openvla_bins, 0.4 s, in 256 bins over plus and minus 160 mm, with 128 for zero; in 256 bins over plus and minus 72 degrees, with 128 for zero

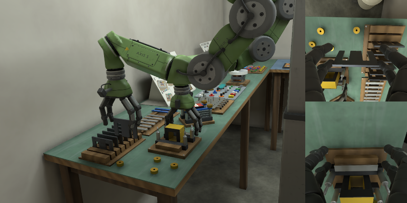R 125 111 1091, 7 96 28, 86 8 -50, 106, tips 18 -61 146, 18 61 147, -18 62 147, -18 -62 147. L -106 69 905, 7 96 28, -86 -8 50, 89, tips 18 53 147, 18 -53 147, -18 -54 147, -18 54 147. Base. Camera 464, -7 -96 -28

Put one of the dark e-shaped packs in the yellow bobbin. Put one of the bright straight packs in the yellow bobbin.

166 125 115 128 128 128 214 128 128 128 128 128 128 128 127 128 128 128 128 128 128 128 128 128 128 181 128 128 128 128 128 128 128 128 128 128 128 128 128 128 128
